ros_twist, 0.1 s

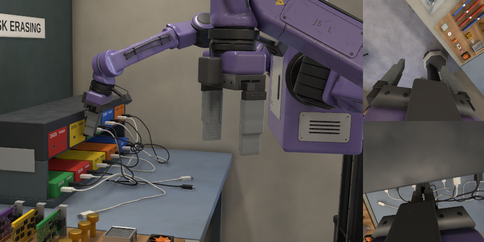R 649 -217 1027, 27 -3 -96, -12 -99 0, 11. L 257 523 1162, 0 0 -100, 48 -88 0, 94. Base. Camera 281 1201 1292, 7 -99 -16, -100 -7 2

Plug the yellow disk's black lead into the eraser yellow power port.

right_twist: {linear: {x: 0.021, y: -0.006, z: 0.000}, angular: {x: 0.00, y: -0.03, z: 0.01}}
right_gripper: {position: 0.000}
left_twist: {linear: {x: 0.000, y: 0.000, z: 0.000}, angular: {x: 0.00, y: 0.00, z: 0.00}}
left_gripper: {position: 0.094}
cmd_vel: {linear: {x: 0.000, y: 0.000}, angular: {z: 0.00}}
